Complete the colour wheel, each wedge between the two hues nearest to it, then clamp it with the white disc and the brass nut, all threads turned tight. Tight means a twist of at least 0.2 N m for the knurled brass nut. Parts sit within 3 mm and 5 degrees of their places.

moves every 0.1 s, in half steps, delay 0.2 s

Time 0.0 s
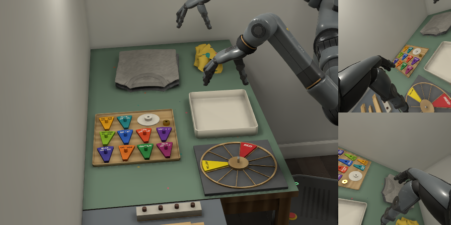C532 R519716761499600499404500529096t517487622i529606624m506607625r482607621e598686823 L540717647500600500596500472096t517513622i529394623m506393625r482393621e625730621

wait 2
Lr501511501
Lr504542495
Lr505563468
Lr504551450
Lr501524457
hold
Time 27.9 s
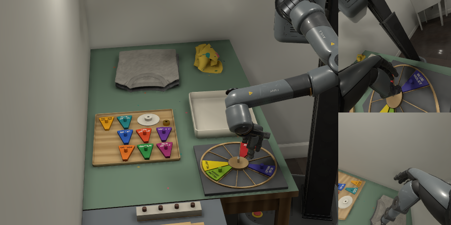C532 R479677756499600499402500519096t517487622i529606623m506607625r482607621e551647825 L560779637502600504460505408024t516474624i525433625m506433625r487460566e627704634

L380488558502458500500
L381496556504458500500
L379500554502456502500
L377502552502456502500
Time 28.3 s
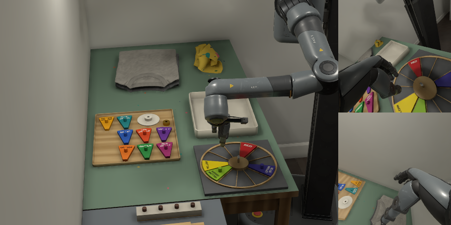C532 R479678756499600499402500519096t517487622i529606623m506607625r482607621e551648825 L538775648502600506486506401024t516474624i525433625m506433625r487460566e615710633

L377506548500458502500
L374512547500458502500
L378518546500460502500e425524523
L397526538500466502500
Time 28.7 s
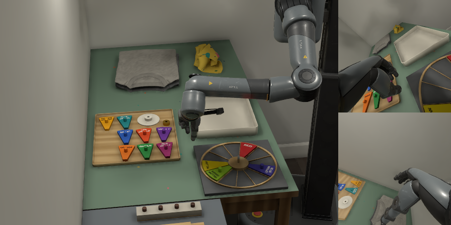C532 R479678756499600499402499519096t517487622i529606623m506607625r482607621e551648825 L509775660500600507521507402024t516474624i525433625m506433625r487460566e600717635

L422534529498474504500
L458540515498484504500
L487540505
L500526500
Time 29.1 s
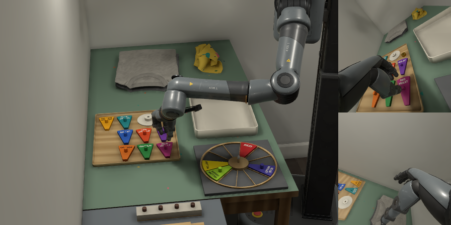C532 R479678756499600499402500519096t517487622i529606623m506607625r482607621e551647825 L489781668498600507542507409024t516474624i525433625m506433625r487460566e585722641

hold
L500502500
hold
L502502498
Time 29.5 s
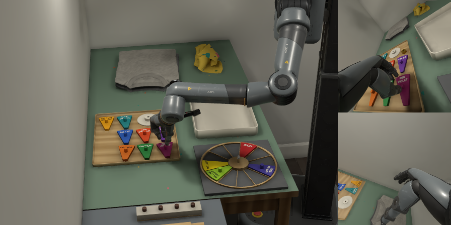C532 R479678756499600499402500519096t517487622i529606623m506607625r482607621e551647825 L488785668497600506543507410024t516474624i525433625m506433625r487460566e584724643

L506510497
L511518493
L509524495
L502526498t501496500i500503500m500503500
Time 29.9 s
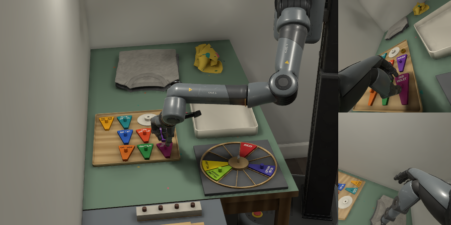C532 R479678756499600499402500519096t517487622i529606623m506607625r482607621e551647825 L488786668497600506543507410024t516474624i525433625m506433625r487460566e584724643

L500522500t501494500i500505500m500505500
L500514502t500494500m500505500
L500506500t500495500i500505500m500505500
Lt500495500i500505500m500505500
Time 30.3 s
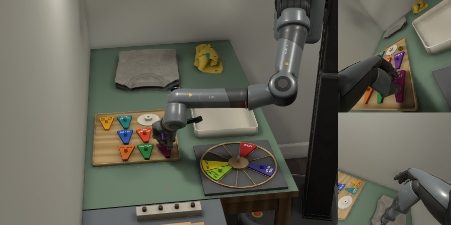C532 R479678756499600499402500519096t517487622i529606623m506607625r482607621e551647825 L489792667497600506543507410017t517470624i525436625m506436625r487460566e585726644

Lt500495500i500505500m500505500
Lt500495500i499505500
Lt500494500i499506500m500500499
Lt500496499i500502499m500503499
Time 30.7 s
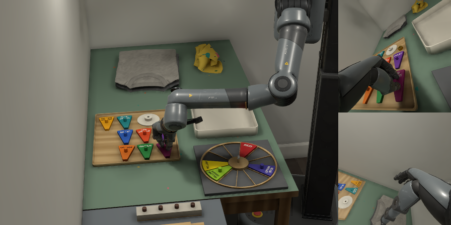C532 R479678756499600499402500519096t517487622i529606623m506607625r482607621e551647825 L489792667497600506543507410007t517465624i525442625m506441625r487460566e584726644

Lt501491497i500504498m500506498r500500499
Lt502485494i500506497m500509497r500500497
L500498500t502488496m500507497
L500478502r500500497
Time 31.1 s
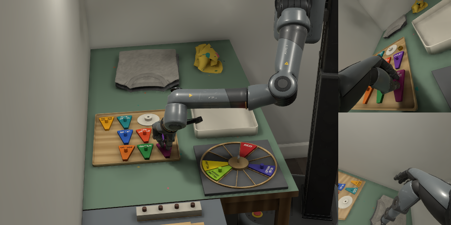C532 R479678756499600499402500519096t517487622i529606623m506607625r482607621e551647825 L489792667497600506543507410004t517463624i524443625m506442625r487460566e584726644

L504454500500502500500t501489496r500500497
L527440497500510500500t501490496i500505498
L555438492502520500500r500500497
L586448490502532500500t501489496
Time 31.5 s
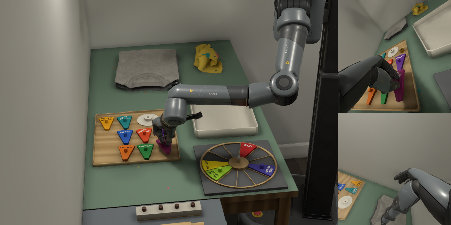C532 R479678756500600499402500519096t517487622i529606623m506607625r482607621e551647825 L490786667497600506542507409003t517462624i524444624m506442625r487460562e585725643

L608464487500540498500t501487496m500507497r500499497
L621478484500544498500t501486495i500506498
L623486482500548498500t501485495m500508497r500499498
L623492480500550498500r500499499
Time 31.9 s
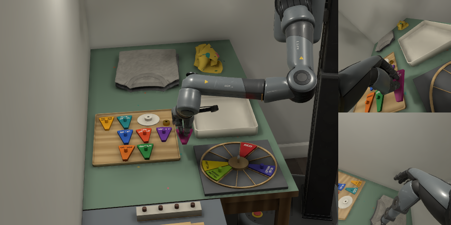C532 R479678756500600499402500519096t517487622i529606623m506607625r482607621e551647825 L509776665498600507519507402003t517463623i524444624m506442625r487459558e597718637

L621496478500550498500m500508496r500499499
L622502476502550498500e561464491
L624506472502550498500
L623512468500552498500
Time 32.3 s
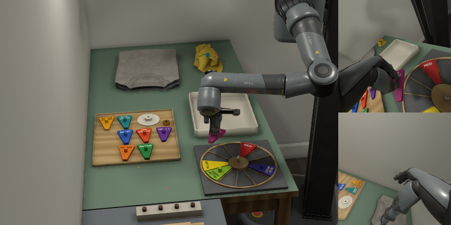C532 R479678756500600499402500519096t517487622i529606623m506607625r482607621e551647825 L535775660500600507483507402003t517462623i524444624m506442625r487458557e612712634

L617518468500550498500
L594530471500542498500
L569540476500534498500
L538542486500520498500
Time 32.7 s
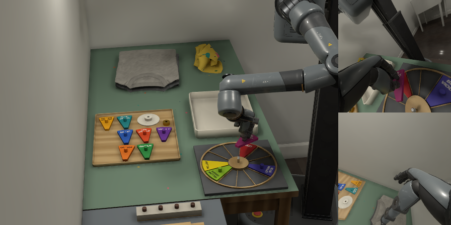C532 R479678756499600499402500519096t517487622i529606623m506607625r482607621e551648825 L561778654503600506450507414003t517462623i524444624m506442625r487458557e625704634

L513538495
L500522500
hold
L502500500
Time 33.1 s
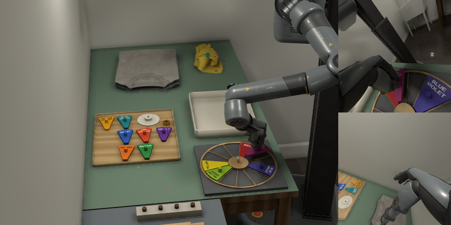C532 R479678756499600499402500519096t517487622i529606623m506607625r482607621e551648825 L567786652504600506440508421003t517462623i524444624m506442625r487458557e627704634

hold
hold
L500506500498504502500
L502512500496508502500
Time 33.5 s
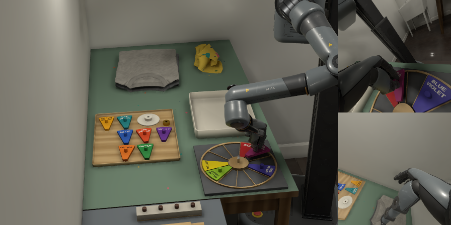C532 R479678756499600499402500519096t517487622i529606623m506607625r482607621e551648825 L567786652504600506440508421003t517462623i524444624m506442625r487458557e627704634

L502514500
L500514500
L500512500
L500510500500502500500
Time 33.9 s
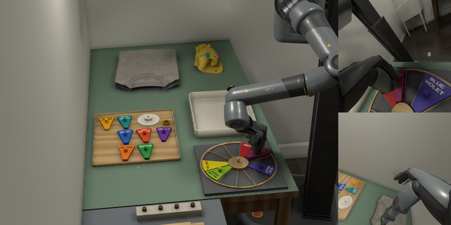C532 R479678756499600499402500519096t517487622i529606623m506607625r482607621e551648825 L568789651504600504437506423003t517462623i524444624m506442625r487458557e626705634

L500506500
hold
L502500500
hold
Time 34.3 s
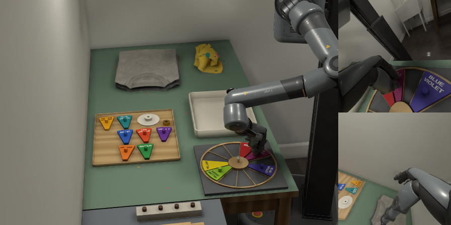C532 R479678756499600499402500519096t517487622i529606623m506607625r482607621e551648825 L568791651504600504436506423003t517462623i524444624m506442625r487458557e625706634

Lt501489496i500505498m500506497
Lt500496499i500502499m500502499
Lt500501500i500499500m500499500
Lt500501500i500499500m500499500
Lt500502500i500498500m500498500
Lt500502500i500497500m500498500
Lt500506500i501494500m500495500r500501502
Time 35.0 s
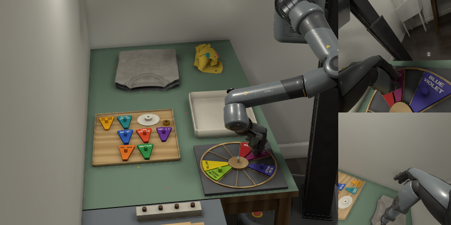C532 R479678756499600499402500519096t517487622i529606623m506607625r482607621e551648825 L568791651504600504436506423006t517464624i524442624m506440625r487458557e626706634

Lt500507500r500501505
Lt500507500m500498500r500501505
Lt500505500r500501506
L500496500t500506500i500497500m500498500r500501505
